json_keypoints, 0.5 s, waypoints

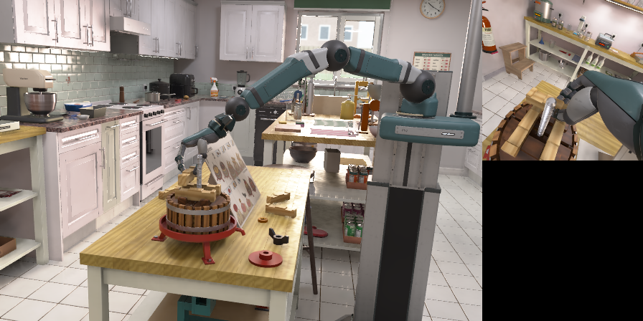R 545 -627 226, 40 3 -92, 14 -99 3, 19, tips 15 30 124, 20 63 125, 4 64 125. Base. Camera 1693 -91 531, -93 -30 -21, -32 95 4
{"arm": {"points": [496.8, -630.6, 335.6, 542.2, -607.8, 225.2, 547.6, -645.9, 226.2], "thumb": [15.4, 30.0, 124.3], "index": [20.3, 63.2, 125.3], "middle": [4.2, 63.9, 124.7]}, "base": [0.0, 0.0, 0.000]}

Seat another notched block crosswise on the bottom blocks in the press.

{"arm": {"points": [496.9, -630.7, 328.8, 543.2, -615.3, 218.5, 546.5, -638.9, 219.2], "thumb": [17.7, 51.4, 117.2], "index": [19.9, 47.5, 119.4], "middle": [4.1, 57.1, 122.6]}, "base": [0.2, 0.0, 0.000]}
